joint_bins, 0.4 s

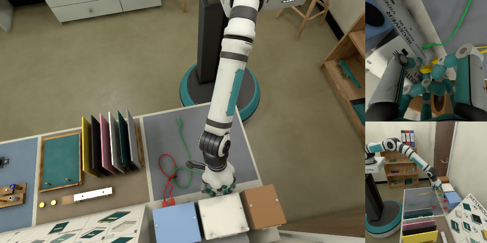R joints 26 67 60 -154 -34 40, 788 -281 97, 43 6 -90, -10 99 2, 27, tips 0 -26 147, 26 -8 108, 14 20 149, -8 13 147, 20 6 93. Torso joints 733. Base. Camera 867 -400 927, -40 4 -91, 19 98 -4

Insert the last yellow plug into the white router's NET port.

129 119 140 130 130 124 44 128 128 128 128 128 128 128 128 128 127 128 128 128 128 128 128 128 128 128
